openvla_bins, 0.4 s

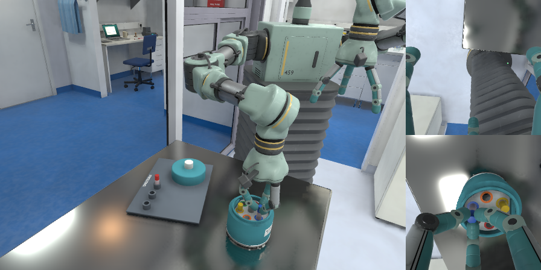R 132 163 611, -2 90 43, -37 -41 84, 8, tips 0 -13 146, 9 5 146, -11 6 146. L 371 -97 698, -5 89 45, -99 1 -13, 142, tips 0 82 147, 71 -41 147, -71 -41 147. Base. Camera 517, 5 -89 -45

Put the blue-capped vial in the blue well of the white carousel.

128 134 131 128 128 128 0 128 128 128 128 128 128 128 128 128 128 128 128 128 128 128 255 128 128 128 128 128 128 128 128 128 128 128 128
